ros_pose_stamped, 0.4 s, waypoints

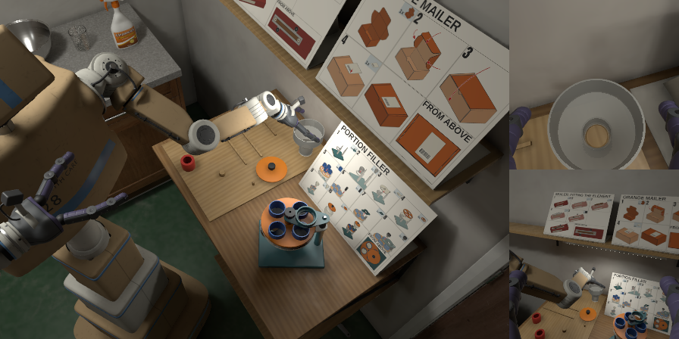R 284 -24 669, 18 98 -7, 98 -18 1, 126, tips 0 -74 146, 0 74 147. L 450 704 166, 52 52 -67, 71 -71 0, 126, tips 0 72 147, 0 -71 147. Base. Camera 734 -254 1289, -27 51 -82, 89 46 0
right_pose: {position: {x: 0.2839, y: -0.0244, z: 0.6688}, orientation: {x: -0.559, y: -0.473, z: -0.525, w: 0.434}}
right_gripper: {position: 0.1261}
right_thumb: {thumb_x: 0.0000, thumb_y: -0.0744, thumb_z: 0.1461}
right_index: {index_x: 0.0000, index_y: 0.0736, index_z: 0.1467}
left_pose: {position: {x: 0.4504, y: 0.7039, z: 0.1656}, orientation: {x: -0.845, y: -0.350, z: -0.374, w: 0.155}}
left_gripper: {position: 0.1261}
left_thumb: {thumb_x: 0.0000, thumb_y: 0.0721, thumb_z: 0.1466}
left_index: {index_x: 0.0000, index_y: -0.0709, index_z: 0.1467}
base: {forward: 0.0000, left: 0.0000, turn_left: 0.000}

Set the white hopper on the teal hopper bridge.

right_pose: {position: {x: 0.2838, y: -0.0246, z: 0.6688}, orientation: {x: -0.559, y: -0.473, z: -0.525, w: 0.434}}
left_pose: {position: {x: 0.4512, y: 0.7030, z: 0.1256}, orientation: {x: -0.845, y: -0.350, z: -0.374, w: 0.154}}
left_gripper: {position: 0.1256}
left_index: {index_x: 0.0000, index_y: -0.0709, index_z: 0.1460}
base: {forward: 0.0001, left: 0.0001, turn_left: 0.000}
